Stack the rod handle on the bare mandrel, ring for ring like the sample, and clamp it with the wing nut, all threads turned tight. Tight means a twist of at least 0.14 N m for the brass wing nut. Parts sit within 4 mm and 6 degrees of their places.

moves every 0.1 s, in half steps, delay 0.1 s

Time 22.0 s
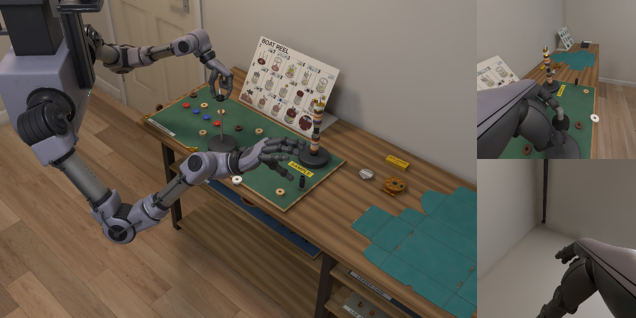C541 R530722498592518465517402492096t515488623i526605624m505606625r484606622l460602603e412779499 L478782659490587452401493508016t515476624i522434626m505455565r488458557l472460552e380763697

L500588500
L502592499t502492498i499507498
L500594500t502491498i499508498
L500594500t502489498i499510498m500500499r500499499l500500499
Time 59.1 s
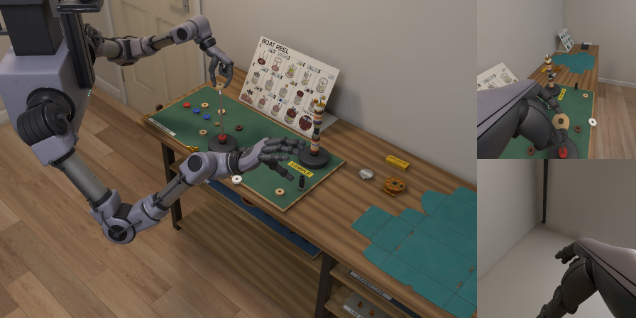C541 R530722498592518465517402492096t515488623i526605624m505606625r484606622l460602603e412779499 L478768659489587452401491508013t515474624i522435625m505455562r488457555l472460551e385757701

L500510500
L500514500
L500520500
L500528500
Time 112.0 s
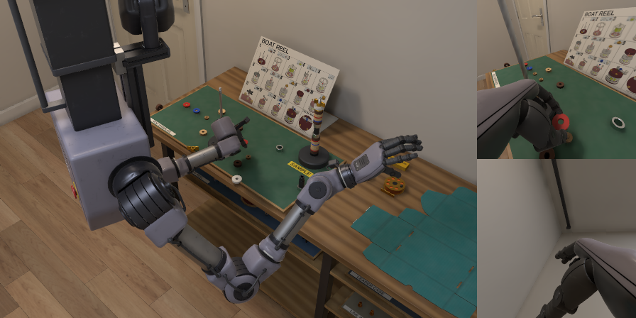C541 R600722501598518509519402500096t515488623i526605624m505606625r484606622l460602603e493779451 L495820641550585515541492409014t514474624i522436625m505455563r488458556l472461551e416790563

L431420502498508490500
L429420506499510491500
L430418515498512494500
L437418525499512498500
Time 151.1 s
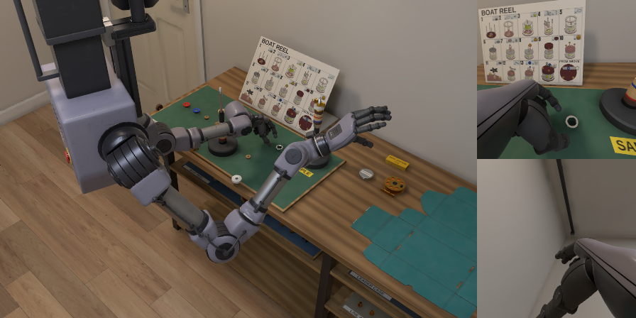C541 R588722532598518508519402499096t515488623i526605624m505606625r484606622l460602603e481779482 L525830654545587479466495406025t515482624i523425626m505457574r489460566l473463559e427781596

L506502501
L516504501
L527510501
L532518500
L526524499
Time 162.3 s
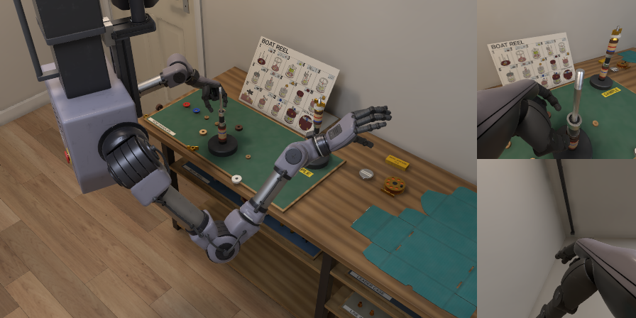C541 R588722532598518508519402500096t515488623i526605624m505606625r484606622l460602603e481779482 L472797667527587459424493436028t515483624i523424625m505457573r489460566l473462559e367772638

L506536564
L520560564499500496500
L534576556
L543584551
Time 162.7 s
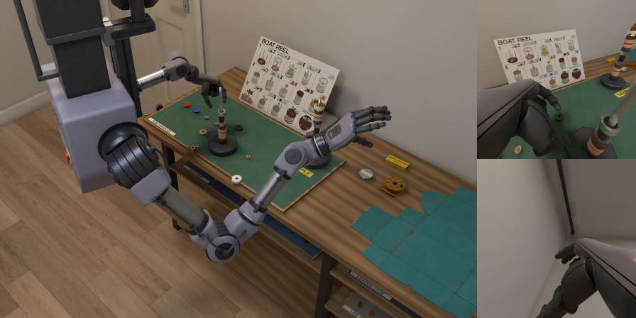C541 R588722532598518508519402499096t515488623i526605624m505606625r484606622l460602603e481779482 L473804681528586458423494436028t515484624i523424625m505457574r489460566l473462559e371770641

L546584541500500500500
L545580532
L537566525503500500500
L529552521504500502500
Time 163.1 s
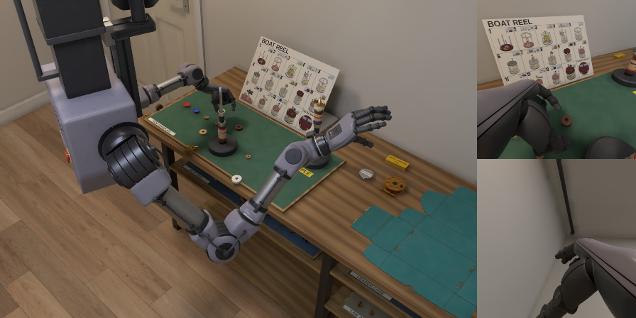C541 R588722532598518508518402499096t515488623i526605624m505606625r484606622l460602603e481779482 L481819689529586457423494436028t515484624i523424625m505457574r489460566l473462559e392774638

L520536515504498502500
L513522508
hold
L502504499
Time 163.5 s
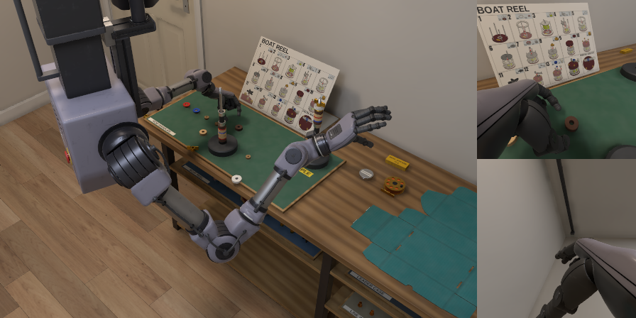C541 R588722532598518508518402499096t515488623i526605624m505606625r484606622l460602603e481779482 L486829694528586459423494436028t515484624i523424625m505457574r489460566l473462559e402772637

hold
hold
L506500498
L513504494501500502500
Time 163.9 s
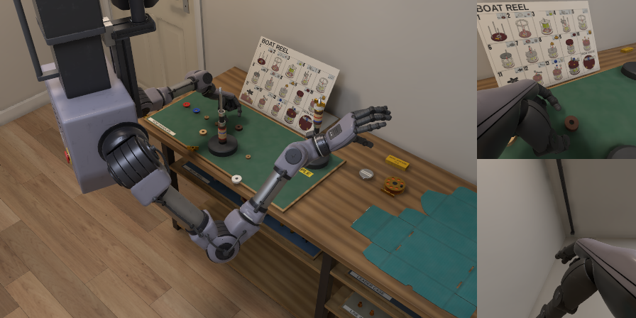C541 R588722532598518508519402499096t515488623i526605624m505606625r484606622l460602603e481779482 L487830694528587459424494436028t515484624i523424625m505457574r489460566l473462559e403772637

L521510488
L527518483
L526526484
L518530490
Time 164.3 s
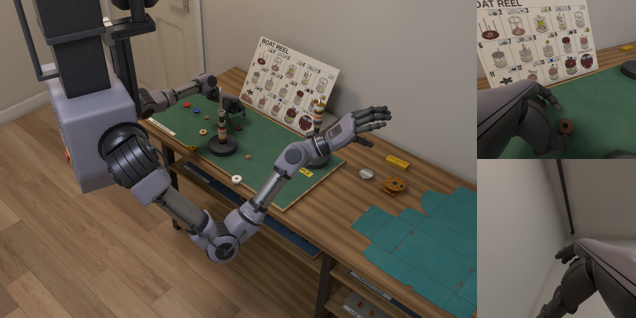C541 R588722532598518508519402499096t515488623i526605624m505606625r484606622l460602603e481779482 L491833691528587459424494436028t515484624i523424625m505457574r489460566l473462559e407772635

L508530494
L502524499t500499500i500501500
L500516500
L500510500t501494500i500506500m500500499r500500499l500500499
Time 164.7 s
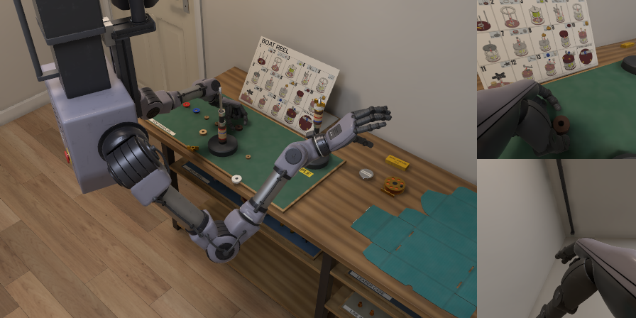C541 R588722532598518508519402499096t515488623i526605624m505606625r484606622l460602603e481779482 L493838690528587459424494436028t515484624i523424625m505457574r489460566l473462559e412771634

Lt500498500i500502500m500499500r500500501l500500501
Lt501496500i500503500m500500499r500500501l500501500
Lt500492499i499508498m500500497r500500498l500500498
Lt500499500i500503500m500500501r500500499l500499500
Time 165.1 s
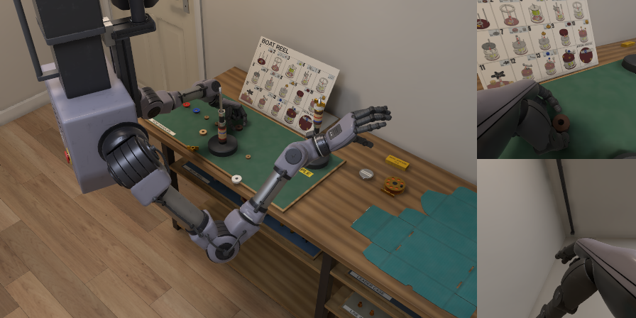C541 R588722532598518508519402499096t515488623i526605624m505606625r484606622l460602603e481779482 L493839690528587459424494436022t515479624i523428625m505456573r489460566l473463559e413771634

Lt500498501i500503501r500500501l500500501
Lt500498501i500501501m500500502
Li500504500r500500501
Lt500495500i500506500
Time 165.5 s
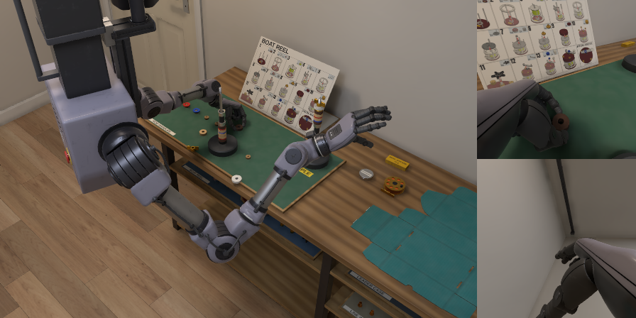C541 R588722532598518508519402499096t515488623i526605624m505606625r484606622l460602603e481779482 L493839690528587459424494436016t515476625i522433626m505456574r489460566l473463560e413771634

Lt500497499i500502499
Lt500492498i499507498m500500498r500500498l500500499
Lt501486496i499512496m500500497r500500497l500500497
Lt501485497i499514496m500500497r500500497
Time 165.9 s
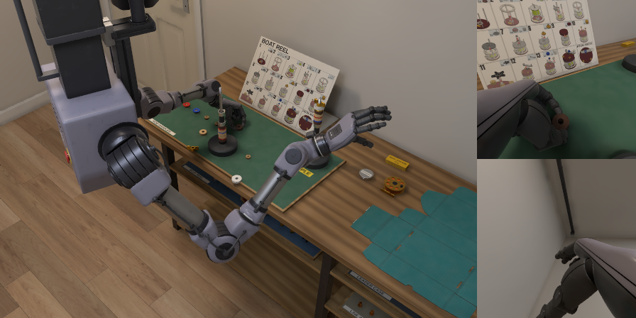C541 R588722532598518508519402499096t515488623i526605624m505606625r484606622l460602603e481779482 L493839690528587459424494436014t515474624i522434625m505456573r489460565l473463559e413771634

Lt502485497m500500497r500500497l500500497
Lm500500497r500500497
Lm500500497r500500497l500500498
Lm500500497r500500497l500500498
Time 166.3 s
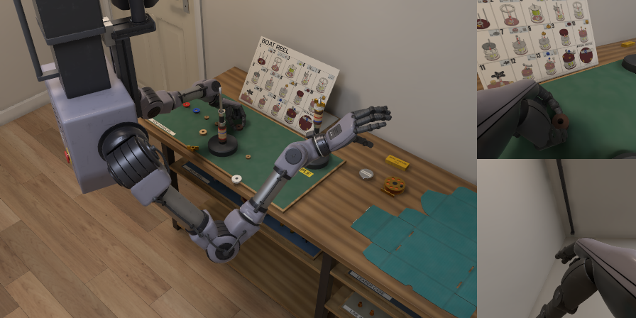C541 R588722532598518508519402499096t515488623i526605624m505606625r484606622l460602603e481779482 L493839690528587459424494436013t514473624i522435626m505456569r489460561l473463556e413771634

hold
Lm500500497r500499497l500499498
L500498500
L498488501m500500497l500499498
L497470502t503488497i499513496m500499498r500499499
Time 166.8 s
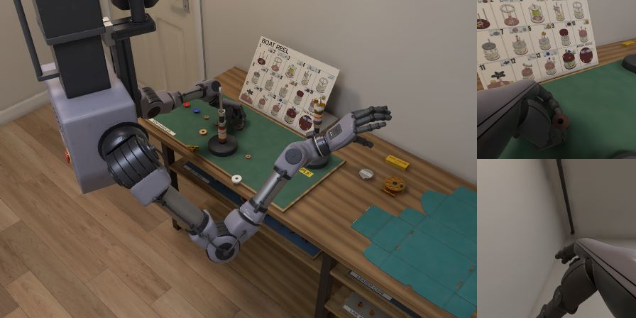C541 R588722532598518508519402499096t515488623i526605624m505606625r484606622l460602603e481779482 L493839690528587459424494436013t514473624i522435626m505456566r488459558l473462553e413771634

L496448501t503493498i499508497m500499498l500499499
L492426496499500498500t503495499i500506498m500499500r500499500
L484408491498500497500t502492498i499508498l500499500
L475402486497500495500t501490498i499509498
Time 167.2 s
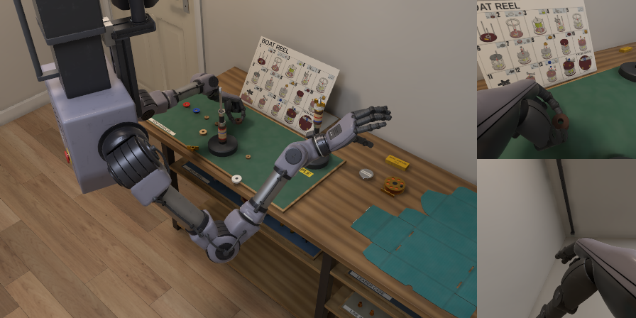C541 R588722532598518508519402499096t515488623i526605624m505606625r484606622l460602603e481779482 L492831690528587459424494436014t515474624i522435625m505455563r488458556l473461552e406773634

L471400479t501489497i499511497r500499499
L467398474497502495500t502488497i499512496m500500499l500499499
L466398472t503486497i499513496
L464400474i499514496
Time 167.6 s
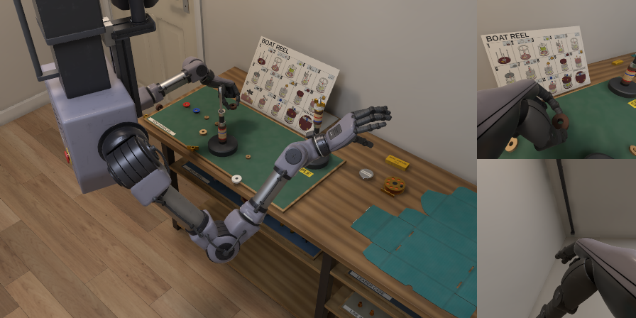C541 R588722532598518508519402500096t515488623i526605624m505606625r484606622l460602603e481779482 L486807686531586459424496435014t515474624i522435625m505455563r488457556l472460551e390774637

L465402471
L465402468t502486496
L466404465498502501500
L470406465500502503500
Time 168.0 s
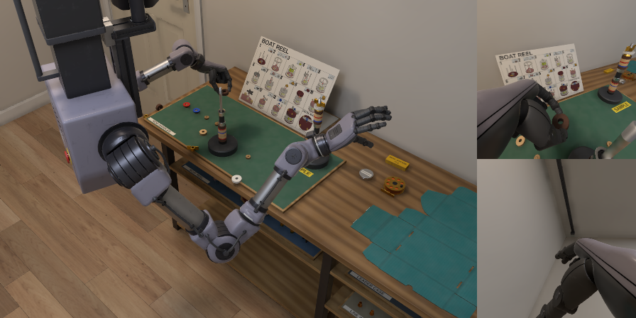C541 R588722532598518508519402500096t515488623i526605624m505606625r484606622l460602603e481779482 L480788680531585458423496436013t515473624i522435626m505455563r488457556l472459551e375766645

L476414463501500504500
L482430464501500504500
L491450462500500503500
L500472468500500503500
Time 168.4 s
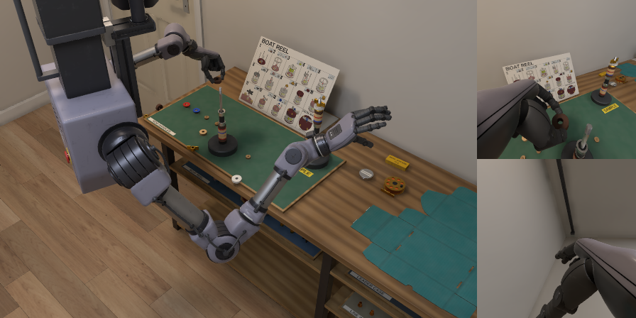C541 R588722532598518508519402499096t515488623i526605624m505606625r484606622l460602603e481779482 L473768671529587459424495436013t514473624i522435626m505455563r488457556l472459551e365753653

L506492477
L507502485t504488497i499513496
L505502494t503492499i499508498
Lt503494499i500506498m500500501
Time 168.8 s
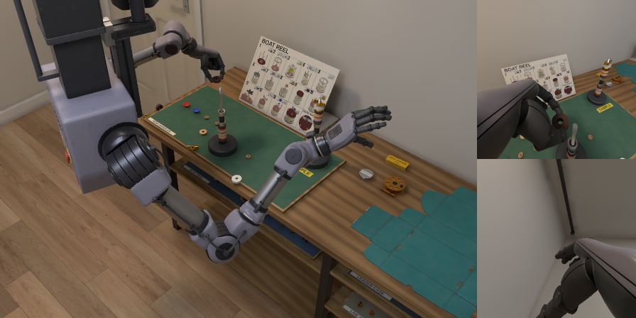C541 R588722532598518508519402500096t515488623i526605624m505606625r484606622l460602603e481779482 L474765666528587459424494436013t515473624i522435626m505455563r488457556l472459551e366754653

Lt502494499r500501501l500501501
Lm500501502r500501502
L500500497l500501501
L504502492
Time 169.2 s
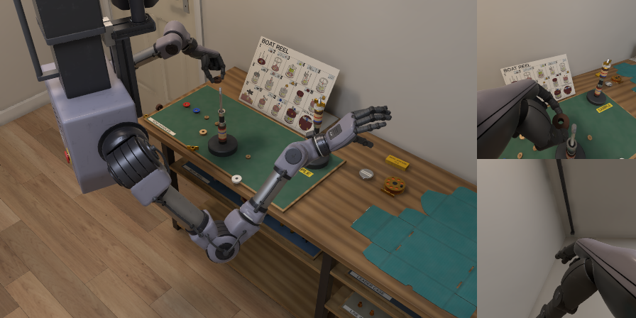C541 R588722532598518508519402499096t515488623i526605624m505606625r484606622l460602603e481779482 L474765666528587459424494436014t516474625i522434625m505455564r488458557l472460551e367755652

L507504485
L510506479500500503500
L511506478
L511504480
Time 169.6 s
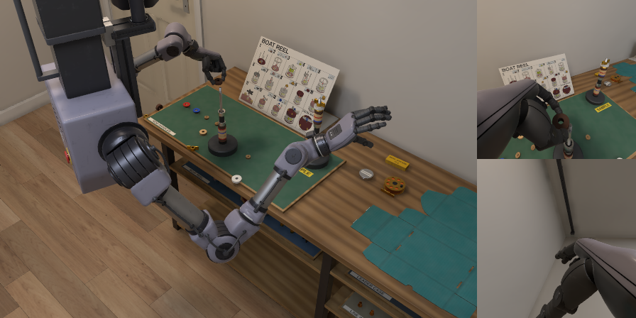C541 R588722532598518508519402499096t515488623i526605624m505606625r484606622l460602603e481779482 L475765663527587459424493436014t516474625i522434625m505456565r488458558l472461552e371760650

L507504485
L503504493
L502506499
L500506500
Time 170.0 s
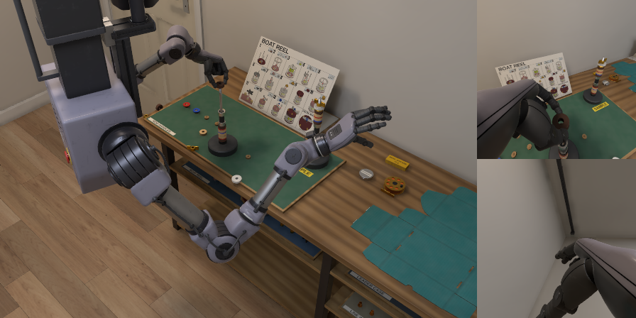C541 R588722532598518508519402499096t515488623i526605624m505606625r484606622l460602603e481779482 L477766660527587459424493436014t516474625i522434625m505456565r488458558l472461552e375765647

L500508500t500493499l500500501
L500508500
L500510500
L500512500
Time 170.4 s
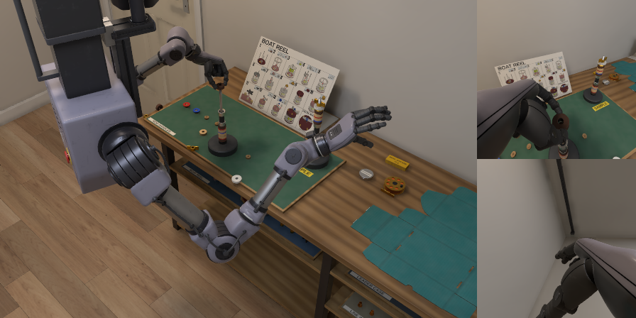C541 R588722532598518508519402499096t515488623i526605624m505606625r484606622l460602603e481779482 L477768660526587459424493436014t515474625i522434625m505456565r488458558l472461553e375766646

L500516500
L500520500
L500528500
L500538500
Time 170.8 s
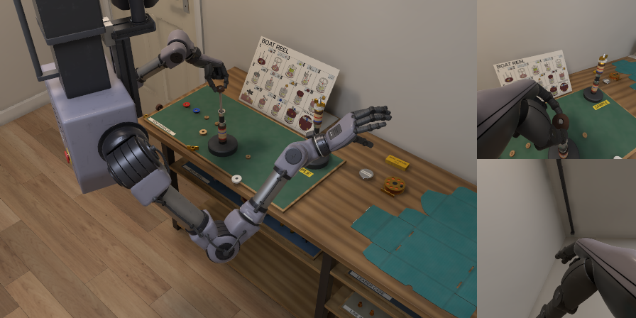C541 R588722532598518508519402499096t515488623i526605624m505606625r484606622l460602603e481779482 L477771660526587459424493436014t515474625i522434625m505456565r488458558l472461553e374767644

L500548500
L500560500
L500564500
L500560500
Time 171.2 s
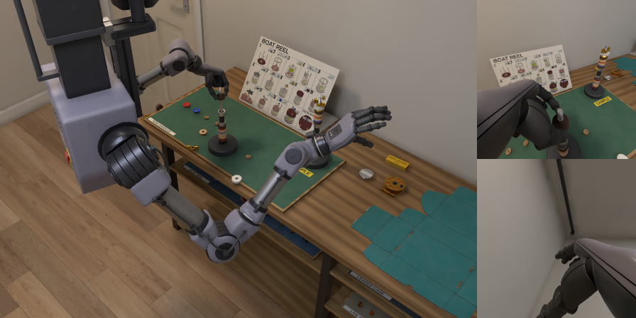C541 R588722532598518508519402499096t515488623i526605624m505606625r484606622l460602603e481779482 L477779660526587459424493436014t515474625i522434625m505456565r488458558l472461553e374772639

L500546500
L500534500
L500522500
L500516500
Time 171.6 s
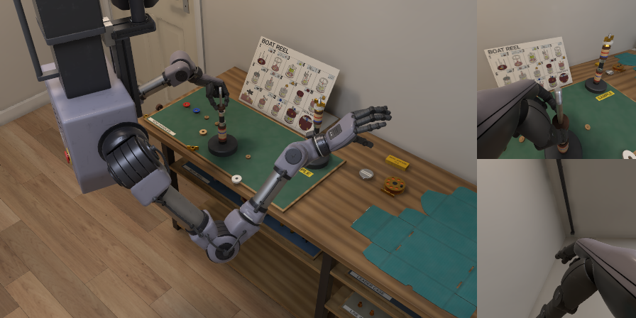C541 R588722532598518508519402499096t515488623i526605624m505606625r484606622l460602603e481779482 L477792660526587459424493436014t515474625i522434625m505456565r488458558l472461553e373776633

L500510500
hold
L498502501
hold
